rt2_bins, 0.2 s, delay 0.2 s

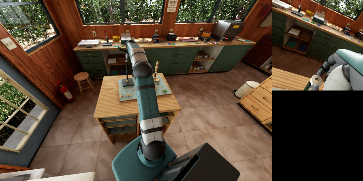R 753 -266 287, 20 21 -96, 71 -70 0, 11, tips 18 27 106, 18 63 108, 7 44 65. Base. Camera 7 127 723, 58 -39 -71, -56 -83 0

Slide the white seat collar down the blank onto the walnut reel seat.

0 128 129 122 128 128 128 232 128 128 128 128 128 128 128 128 128 128 128 128
